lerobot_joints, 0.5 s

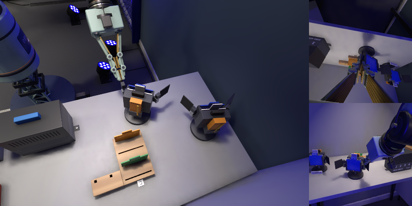R joints 28 37 129 -109 44 -18, 562 -533 160, 4 -77 -64, 100 5 0, 2. Torso joints 153. Camera 491 -982 714, 25 44 -86, 94 -34 10
{"j1.pos": 27.9, "j2.pos": 37.1, "j3.pos": 128.6, "j4.pos": -108.6, "j5.pos": 44.0, "j6.pos": -17.6, "grip.pos": 1, "t1.pos": 153.0}

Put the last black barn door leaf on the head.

{"j1.pos": 27.9, "j2.pos": 38.2, "j3.pos": 128.8, "j4.pos": -109.8, "j5.pos": 44.3, "j6.pos": -16.0, "grip.pos": 0, "t1.pos": 153.1}
